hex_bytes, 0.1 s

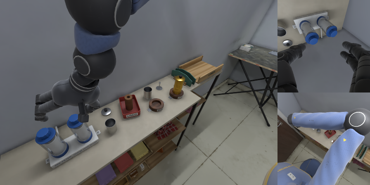R -240 321 260, -59 79 16, -76 -48 -44, 99, tips 0 -62 177, 15 60 178, -15 60 178. Base. Camera 620, -1 68 74, 100 1 0

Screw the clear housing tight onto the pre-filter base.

80080080080080080057F800800800800800800800800800800800800
